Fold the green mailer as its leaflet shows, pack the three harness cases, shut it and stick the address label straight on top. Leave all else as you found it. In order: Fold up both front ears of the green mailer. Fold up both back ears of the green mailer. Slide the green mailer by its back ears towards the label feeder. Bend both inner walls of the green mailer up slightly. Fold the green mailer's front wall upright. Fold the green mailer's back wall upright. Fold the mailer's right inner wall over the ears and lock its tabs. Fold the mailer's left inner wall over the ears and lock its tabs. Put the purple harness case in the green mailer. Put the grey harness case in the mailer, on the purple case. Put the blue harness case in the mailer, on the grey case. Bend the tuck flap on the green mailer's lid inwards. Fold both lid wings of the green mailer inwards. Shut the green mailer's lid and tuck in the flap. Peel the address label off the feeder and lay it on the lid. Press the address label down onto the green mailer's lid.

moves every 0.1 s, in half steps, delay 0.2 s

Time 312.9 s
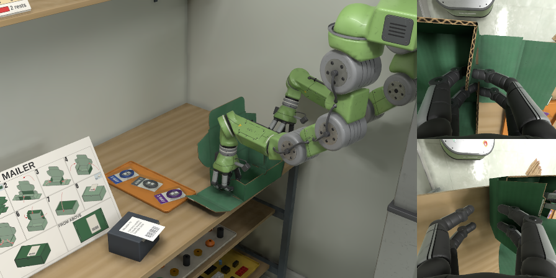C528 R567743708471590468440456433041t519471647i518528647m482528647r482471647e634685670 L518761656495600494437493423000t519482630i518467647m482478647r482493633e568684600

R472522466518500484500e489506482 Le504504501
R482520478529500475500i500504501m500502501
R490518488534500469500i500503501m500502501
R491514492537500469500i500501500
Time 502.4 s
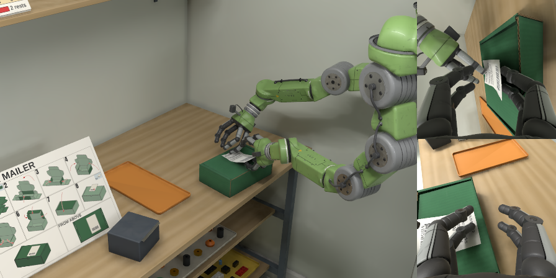C528 R520741703440572465451501587044t518470647i518530647m482530647r482470645e611664681 L540736683458547578522588459041t518530646i518473646m482473646r482532646e603692568

L497498503t500511503i500481505
Rr500501503 L497498503
hold
hold
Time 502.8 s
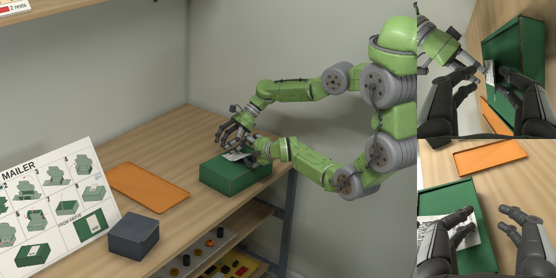C528 R520741703440572465451501587044t518470647i518530647m482530647r482470646e611663681 L540736683458547578522588459041t518530647i518473647m482472647r482528647e602692568

hold
hold
L497502503
L496504504
L496504504
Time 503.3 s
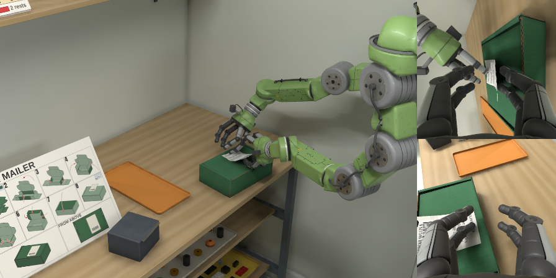C528 R520741703440572465451501587044t518470647i518530647m482530647r482470647e611663682 L540735683458547578522588459045t518531647i518470647m482470647r482530647e602692568

hold
hold
L506502495
L513502488
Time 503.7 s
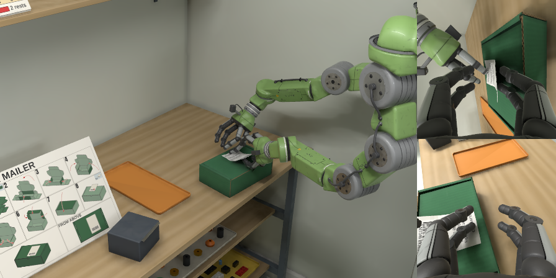C528 R520741703440572465451501587044t518470647i518530647m482530647r482470647e611663682 L540736683458547578522588459045t518531647i518470647m482470647r482530647e602692569

L515502484
L517500482
L520500480
L518500481
